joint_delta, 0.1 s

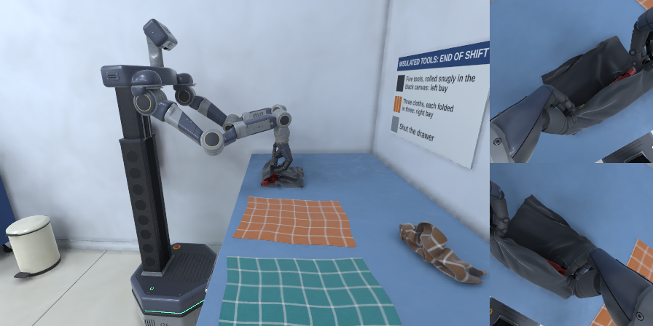R joints 6 60 -35 48 38 -96 23, 580 -88 905, -57 15 -81, 82 6 -57, 0, tips 14 47 121, 22 56 126, 3 54 124, -13 51 122, -27 53 109. L joints 8 59 -35 51 38 -98 24, 572 98 904, -57 -16 -80, -82 5 57, 0, tips 14 -45 122, 21 -57 125, 4 -53 125, -13 -50 121, -27 -52 109. Torso joints 602. Base. Camera 587 -1226 1282, -12 95 -30, 99 12 -4

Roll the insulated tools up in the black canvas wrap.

R484521506431508521478500t503510496i498490496m500498499r500500500l500500500 L483523505429508517479500t502487494i499511496m500503498r500500500l500499500 B500500500
